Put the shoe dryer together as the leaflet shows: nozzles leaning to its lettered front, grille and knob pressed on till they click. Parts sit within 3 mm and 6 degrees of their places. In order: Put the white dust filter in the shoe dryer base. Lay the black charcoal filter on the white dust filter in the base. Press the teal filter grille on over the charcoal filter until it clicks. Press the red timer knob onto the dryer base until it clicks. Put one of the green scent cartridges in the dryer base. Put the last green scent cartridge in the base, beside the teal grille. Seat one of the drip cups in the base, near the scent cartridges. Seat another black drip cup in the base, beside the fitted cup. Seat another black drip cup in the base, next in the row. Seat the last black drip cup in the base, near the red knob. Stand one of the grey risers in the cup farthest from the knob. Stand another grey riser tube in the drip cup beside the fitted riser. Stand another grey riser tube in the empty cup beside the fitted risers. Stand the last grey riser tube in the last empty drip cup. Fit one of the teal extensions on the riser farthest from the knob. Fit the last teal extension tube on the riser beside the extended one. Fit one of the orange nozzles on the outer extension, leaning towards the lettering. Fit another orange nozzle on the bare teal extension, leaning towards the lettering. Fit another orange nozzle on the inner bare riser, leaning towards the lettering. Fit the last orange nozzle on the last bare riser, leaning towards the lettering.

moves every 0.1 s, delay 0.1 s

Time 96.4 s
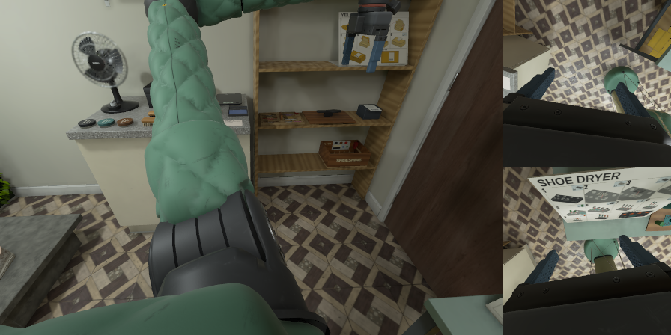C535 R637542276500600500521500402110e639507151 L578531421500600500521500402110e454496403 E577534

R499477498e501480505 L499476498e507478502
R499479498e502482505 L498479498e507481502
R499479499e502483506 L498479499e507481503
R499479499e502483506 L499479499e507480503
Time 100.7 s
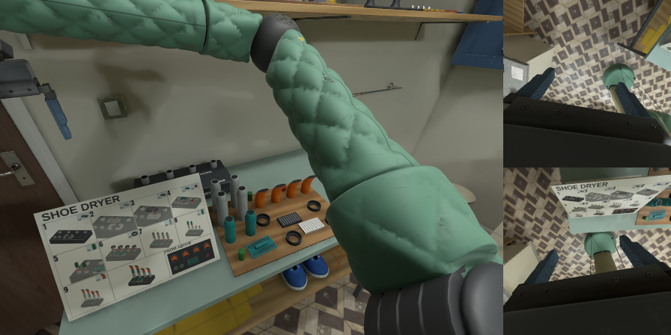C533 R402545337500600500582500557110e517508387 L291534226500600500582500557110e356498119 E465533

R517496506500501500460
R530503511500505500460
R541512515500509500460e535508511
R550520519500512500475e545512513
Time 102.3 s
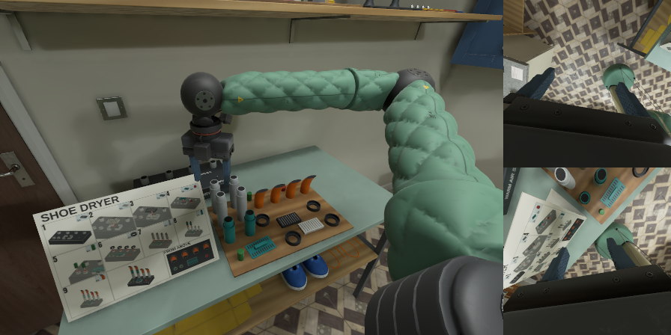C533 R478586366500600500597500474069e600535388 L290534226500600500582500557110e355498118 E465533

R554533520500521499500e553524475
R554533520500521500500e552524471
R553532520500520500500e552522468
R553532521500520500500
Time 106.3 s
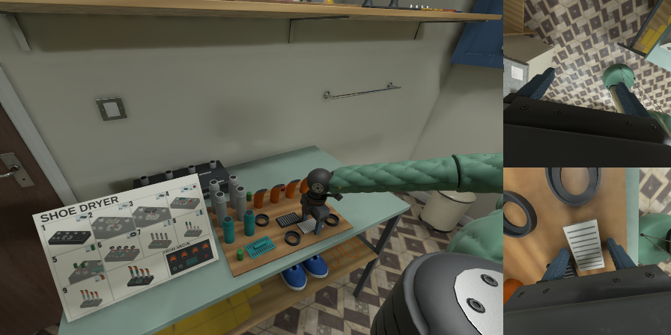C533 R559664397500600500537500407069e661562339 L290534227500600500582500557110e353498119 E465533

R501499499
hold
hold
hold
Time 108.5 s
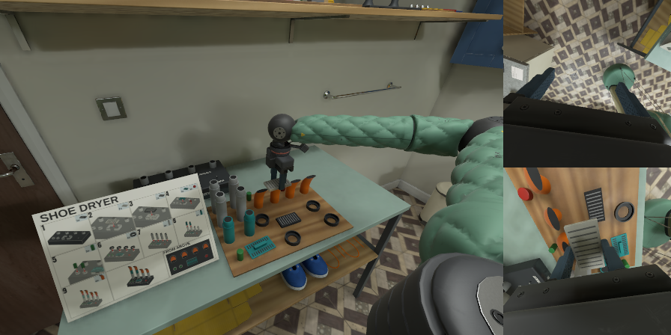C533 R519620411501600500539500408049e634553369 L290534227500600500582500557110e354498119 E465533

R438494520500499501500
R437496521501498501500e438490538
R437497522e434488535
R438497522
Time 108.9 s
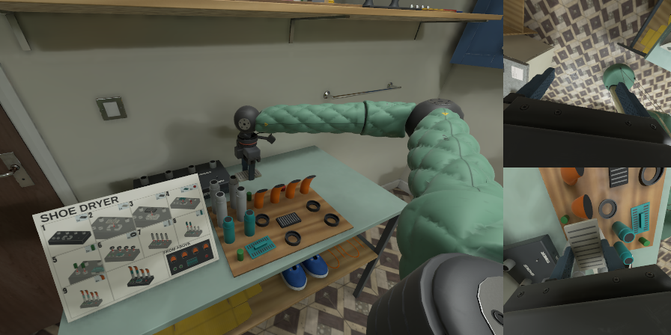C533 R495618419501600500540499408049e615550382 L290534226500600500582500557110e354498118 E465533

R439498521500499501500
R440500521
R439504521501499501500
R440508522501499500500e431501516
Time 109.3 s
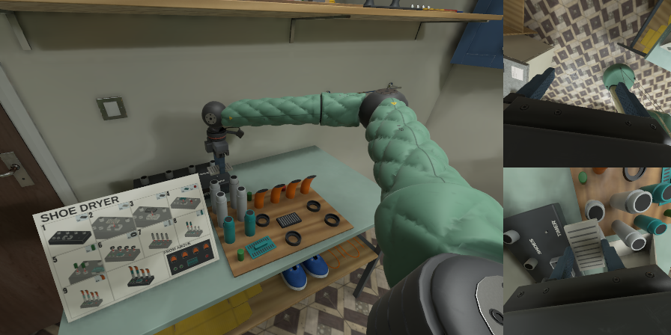C533 R468617429501600499541499409049e589547394 L290534226500600500582500557110e355498118 E465533

R439512522e428504513
R443517521501499501500e433511509
R452525517501499501500e439516506
R463529514
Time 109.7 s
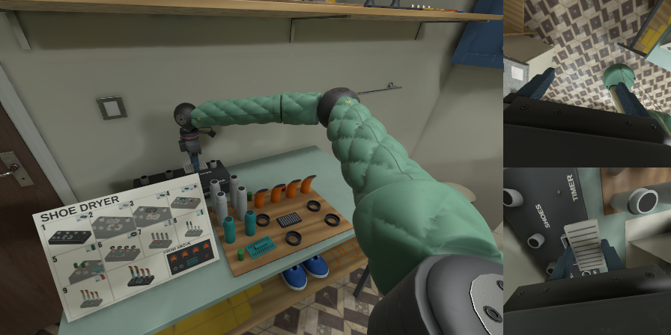C533 R439624440501600499543499410049e556550400 L291534226500600500582500557110e355498118 E465533

R478530509
R490528506
R498523503
R501515501
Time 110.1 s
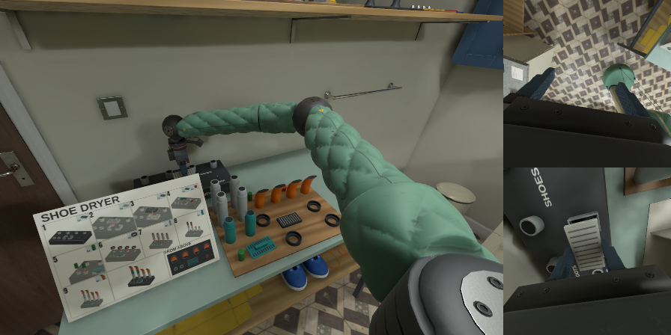C533 R430636443501600500543499410049e548555400 L291534226500600500582500557110e356498117 E465533

R502507500
hold
hold
hold
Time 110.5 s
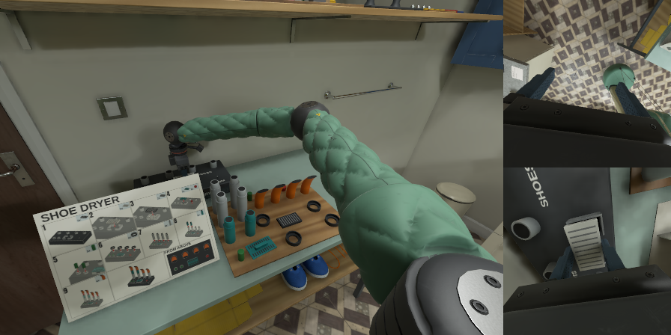C533 R430640443500600500543500410049e547558400 L291534226500600500582500557110e355498117 E465533

hold
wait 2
R502499500
R503499500
hold
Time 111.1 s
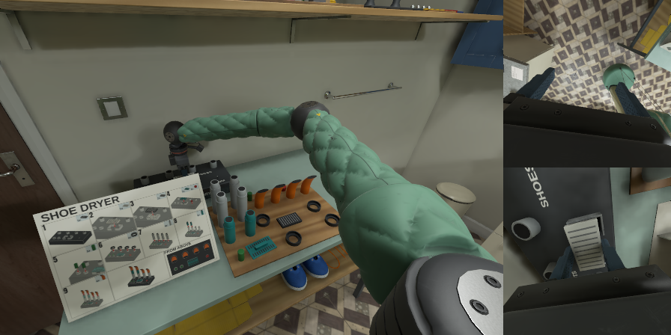C533 R430640443500600500543500410049e547558400 L291534226500600500582500557110e355498117 E465533

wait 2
R501499498
R501499496
R501500495
R501501497
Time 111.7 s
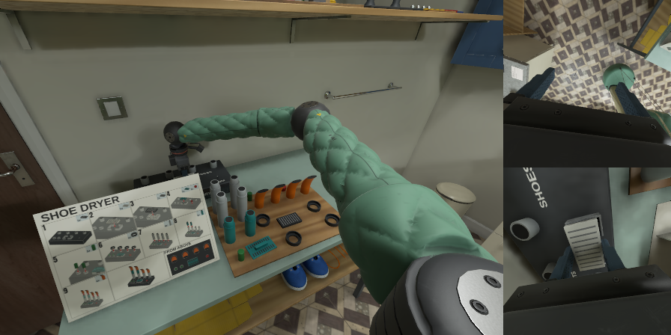C533 R430640442500600500543500410049e548558400 L291534226500600500582500557110e356498117 E465533

R501501499
R502502500
R502504499
R502505499
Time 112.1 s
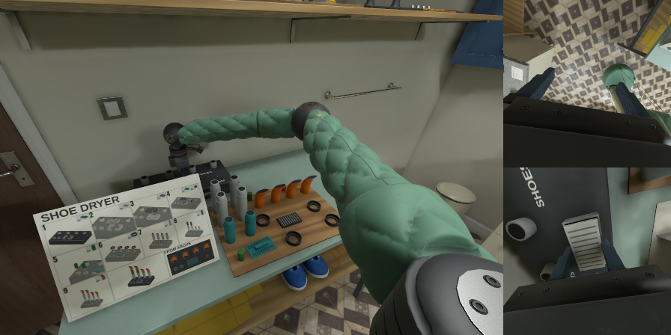C533 R430642442500600500543500410049e547558400 L291534226500600500582500557110e355498118 E465533

R501504500
R501504500
R501504499
R501505499
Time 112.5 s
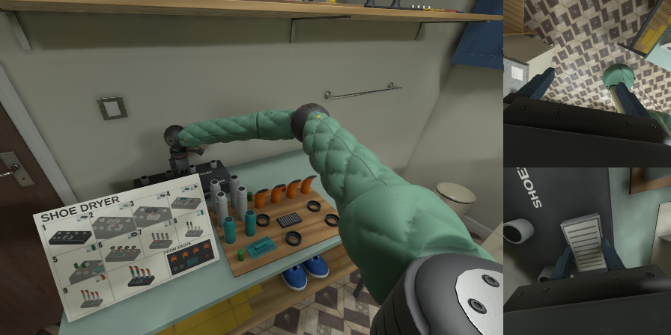C533 R430644442500600500543500410049e547559400 L291534226500600500582500557110e355498117 E465533

R501504500
R502504500
R502504500
R501504500
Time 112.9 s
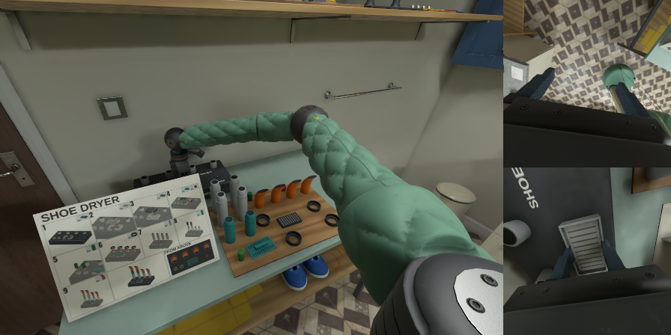C533 R430647442500600500543500410049e547561400 L291534226500600500582500557110e356498117 E465533

R501504500
R501504499
R502505499
hold
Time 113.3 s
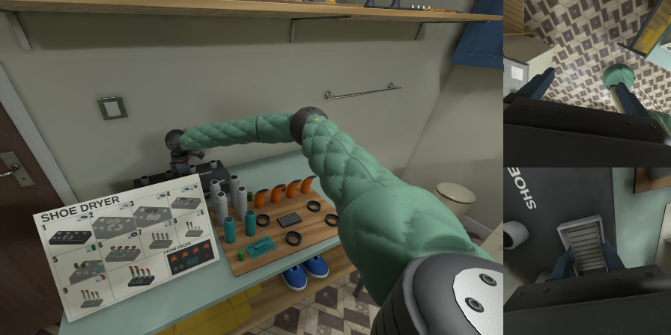C533 R430648442500600500543500410049e546562401 L291534226500600500582500557110e355498118 E465533

R501499500
hold
hold
hold
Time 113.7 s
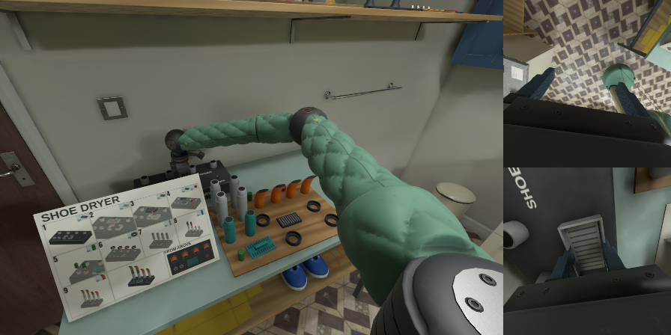C533 R430648442500600500543500409049e546562400 L291534226500600500582500557110e355498118 E465533

hold
hold
R501499499500500500513
hold
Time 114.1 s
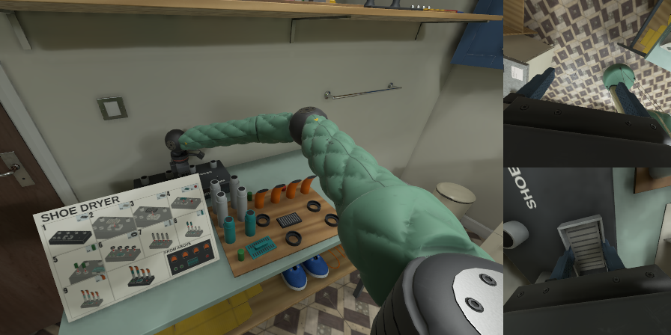C533 R430648442500600500543500410049e546562400 L291534226500600500582500557110e355498118 E465533

hold
R502499499
hold
R502491499
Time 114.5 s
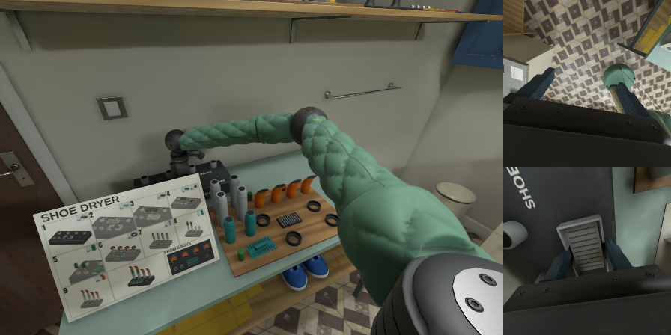C533 R430648442500600500543500410062e547562400 L291534226500600500582500557110e356498117 E465533

R501481499
R506467498
R513456496500500500506
R527452492
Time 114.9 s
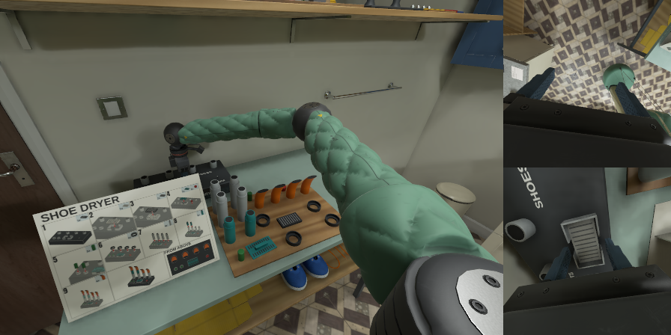C533 R433636441500600500543500409062e551556400 L291534226501600500582500557110e356498117 E465533

R540455487
R552463484500501500500e549482495
R559473481
R561483480499501500500
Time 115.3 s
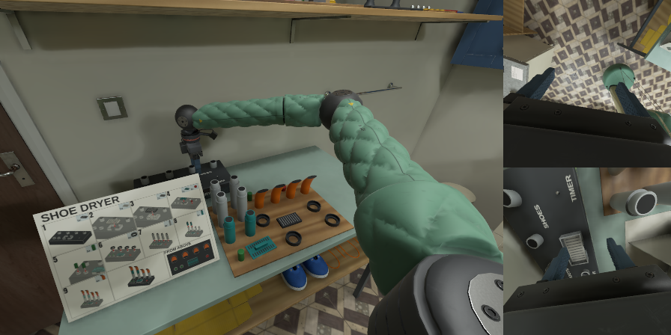C533 R452620434500600501542501409068e574548398 L291534226500600500582500557110e355498118 E465533

R562490480
R565494479499501499500
R564497478e556502481
R565500478499501500500e555504478
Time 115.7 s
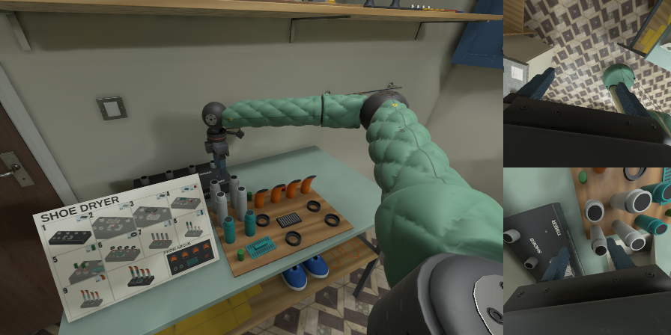C533 R479617425500600501541501409068e600549390 L290534226501600500582500557110e355498118 E465533

R564502479499501500500e554506475
R564506479e553508472
R564509479499501500500e552512469
R561512480e549512467
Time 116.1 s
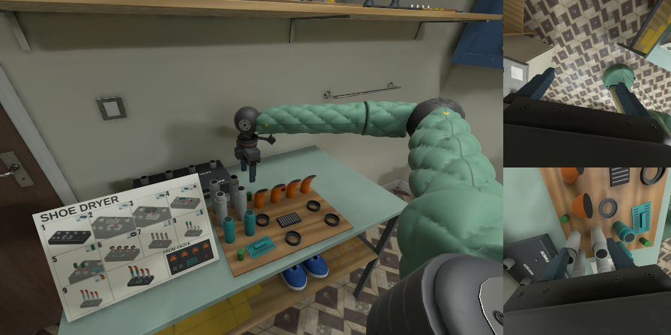C533 R505619416500600500540500408068e625552376 L290534226500600500582500557110e354498118 E465533

R561517480500501499500e547512465
R559525481500501499500e543513464
R553530482
R544537485
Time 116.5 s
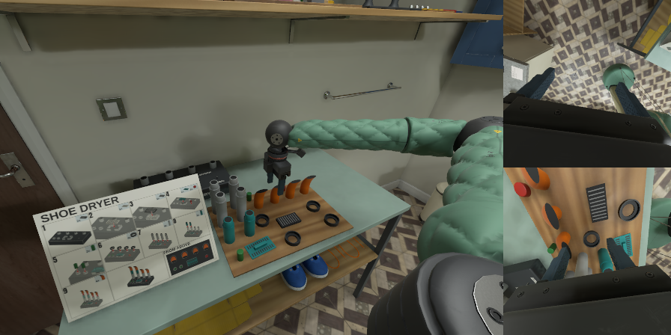C533 R526628409500600500539500408068e641556364 L290534226500600500582500557110e354499119 E465533

R532540489
R520538493
R510532497
R504526498
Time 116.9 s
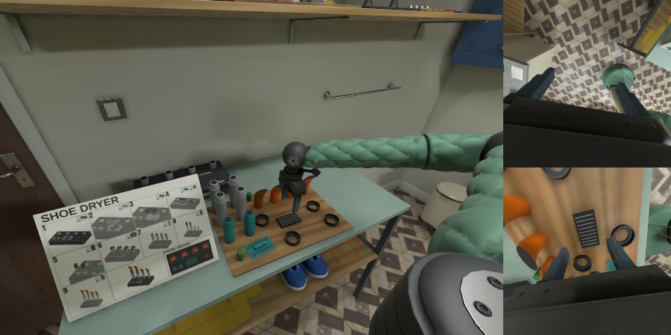C533 R538644404500600500539500408068e650560354 L290534227500600500582500557110e353498119 E465533

R502518499
R501508499
hold
hold
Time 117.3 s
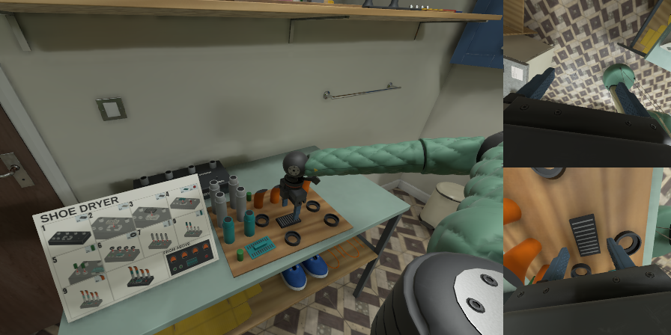C533 R539652404500600500539500408068e649561354 L290534227500600500582500557110e354498119 E465533

hold
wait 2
R500499500
hold
R500499500
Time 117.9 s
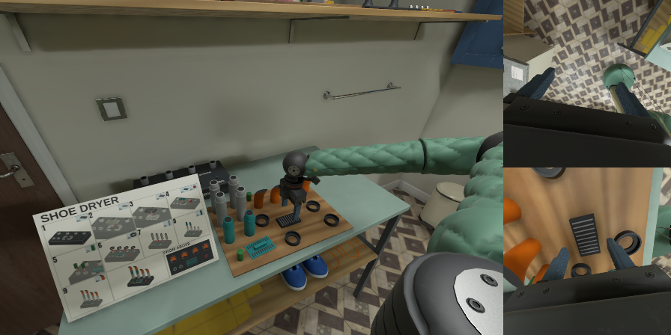C533 R539651404500600500539500408068e649561354 L290534227500600500582500557110e354498119 E465533

hold
hold
R501509499500501500500
R501519500
R501523500
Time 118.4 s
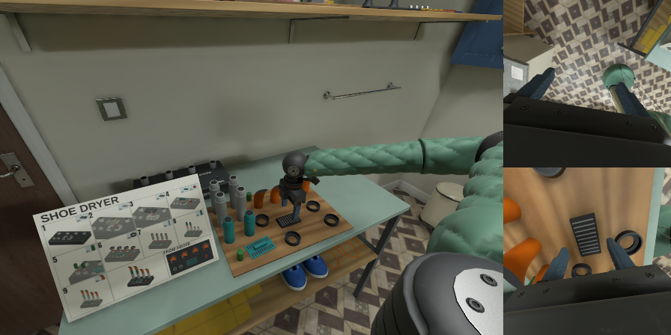C533 R539653404500600500538500407068e649561355 L290534227500600500582500557110e353498119 E465533

R501522499
R501517499
R501510499500500501500
R500504499
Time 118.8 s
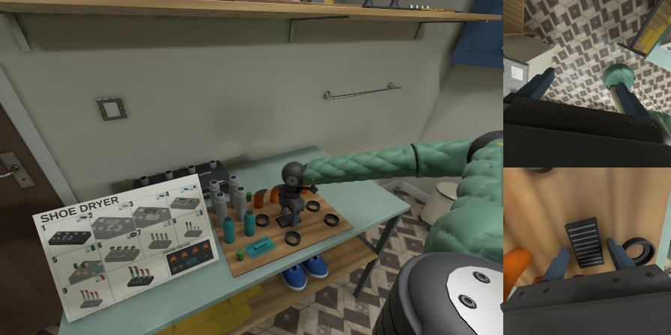C533 R539663404500600500538500407068e647562357 L290534227500600500582500557110e354498119 E465533

hold
hold
R501499500500500500470
L501499499
hold
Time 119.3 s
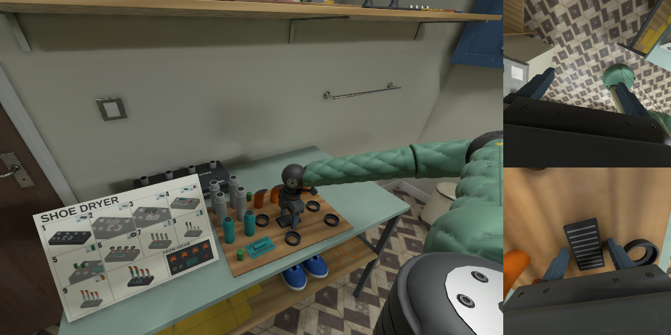C533 R539664404500600500538500407068e646562357 L290534227500600500582500557110e354498119 E465533

hold
hold
hold
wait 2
R501494499
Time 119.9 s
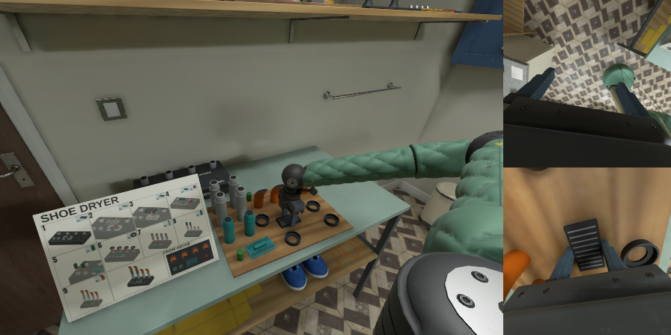C533 R539664404500600500538500407049e646562357 L290534227500600500582500557110e354498119 E465533

R501488499
R500478500
R498467500
R493454502
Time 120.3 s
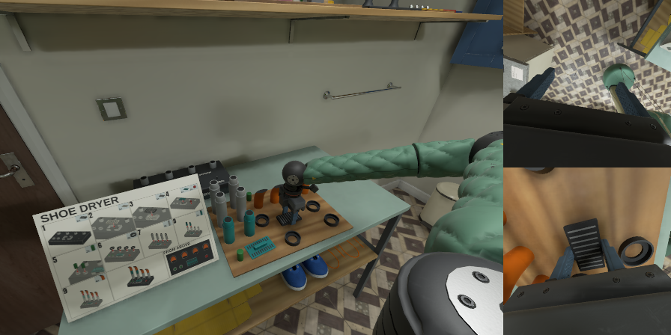C533 R539658404500600500538500407049e648561355 L290534227500600500582500557110e354498119 E465533

R487444504
R478442507e487490514 Le497500504
R469446510
R456446515
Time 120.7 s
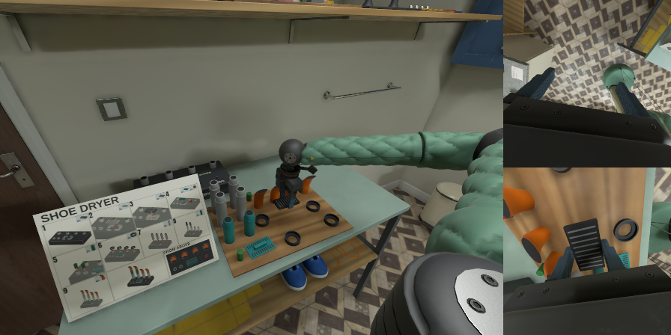C533 R532637407500600500538500407049e645558359 L290534227500600500582500557110e353499119 E465533

R449455517
R446469518500499500500
R443476518e448485539
R441483518501499500500e443485538
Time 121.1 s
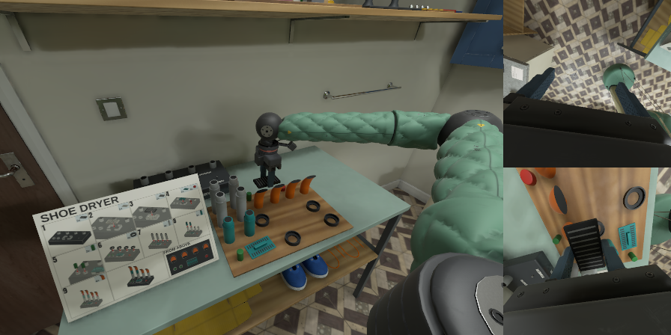C533 R513620414500600499538499408049e632554371 L290534227500600500582500557110e354498119 E465533

R441488519501499500500e441488535
R439492520e437492533
R439495521500499501500e437495529
R440499521e437496525
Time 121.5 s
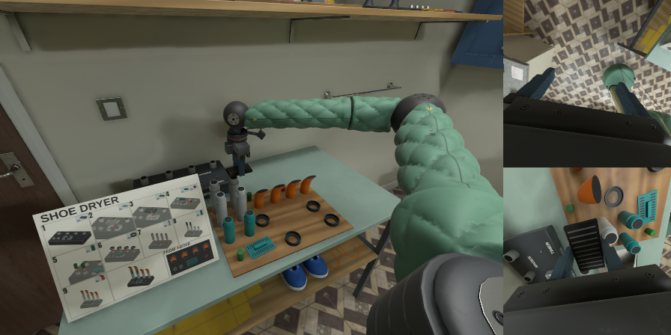C533 R483615424501600499539499408049e601548389 L290534226500600500582500557110e354499118 E465533

R440501520501499501500e435496522
R439504520501498500500
R441508520
R442513520
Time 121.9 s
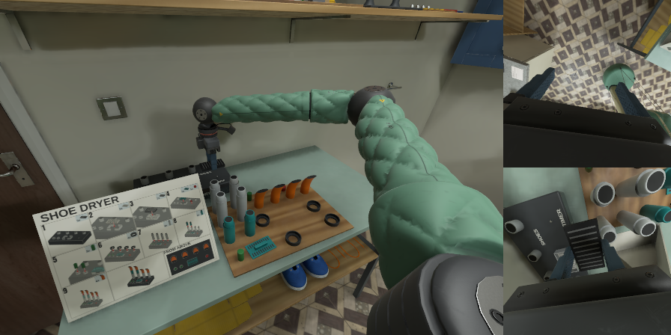C533 R460615432500600499541499409049e581546396 L290534226500600500582500557110e355499118 E465533

R445518519
R455525516
R465530513501499501500
R480531508e467516501
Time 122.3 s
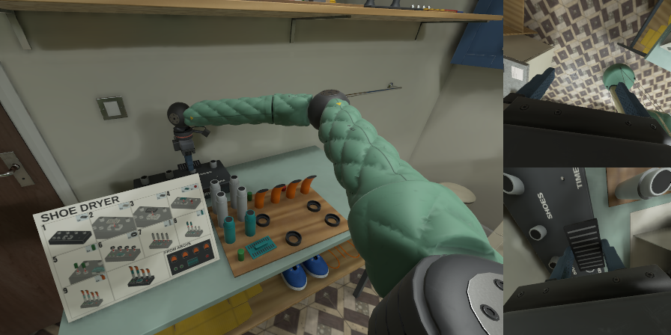C533 R437623440501600499542499409049e556550400 L291534226500600500582500557110e355498118 E465533

R491528504
R498522502
R501516500
R502507500
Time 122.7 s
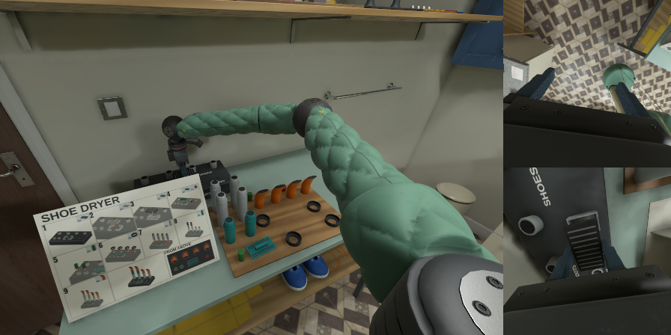C533 R430636442500600500542500409049e548557400 L291534226500600500582500557110e355499117 E465533

R502501500
hold
hold
hold
hold
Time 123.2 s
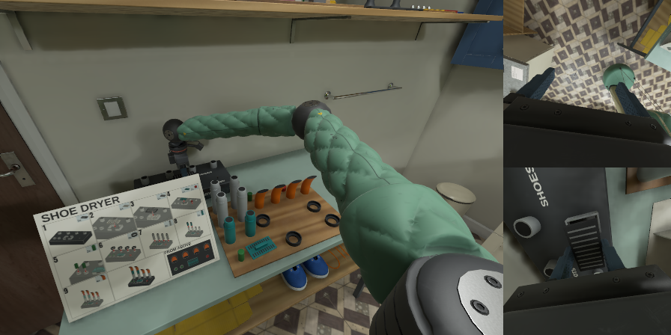C533 R430638442500600500542500409049e548557400 L291534226500600500582500557110e355499117 E465533

R502499500
R503499500
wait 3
R501499499
R501501499
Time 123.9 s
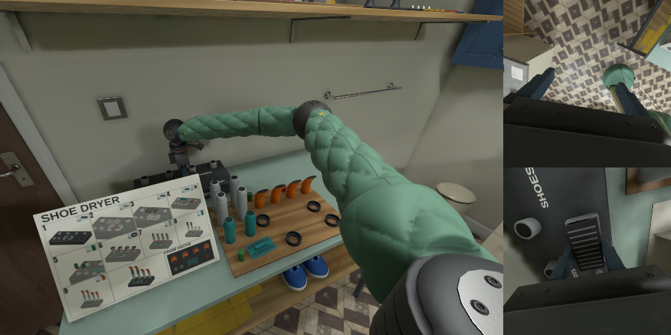C533 R431638442500600500542500409049e548557400 L291534226500600500582500557110e355499117 E465533

R501503499
R501503499
R501503499
R501503499
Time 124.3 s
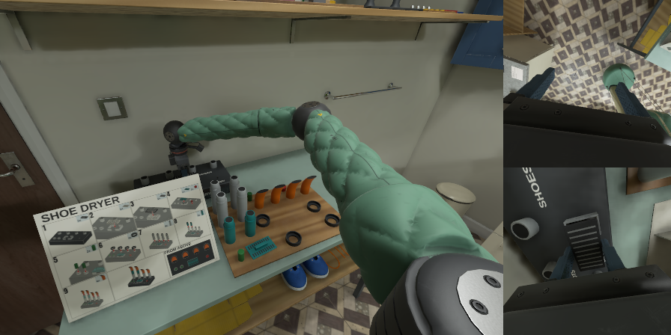C533 R430640442500600500542500409049e548558400 L291534226500600500582500557110e355499117 E465533

R501504499
R501503499
R501503500
R501504500
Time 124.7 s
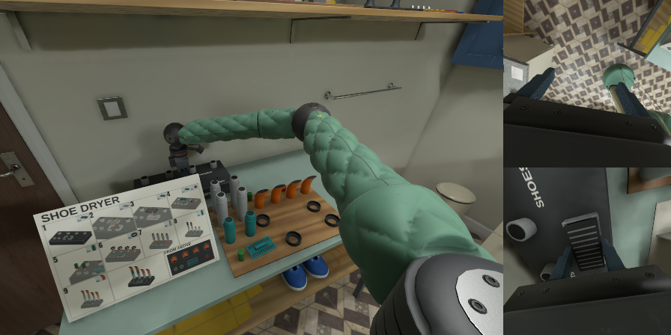C533 R430642442500600500542500409049e548559400 L291534226500600500582500557110e355499117 E465533

R502505499
R502505499
R502504500
R501504500
